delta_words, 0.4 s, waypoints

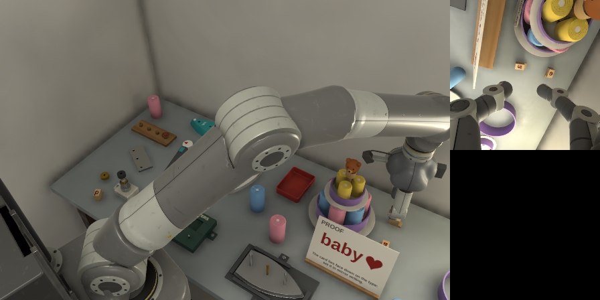R 366 799 614, 0 100 5, 34 -5 94, 37, tips 0 -31 176, 30 124 157, 0 29 178, -30 124 157. Base. Camera 996, -4 70 71, 100 5 0

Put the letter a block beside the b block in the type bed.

R right 15 down 138 near 4 cw 5 tipright 1 close 1t500500500i500500500m500500500r500500500
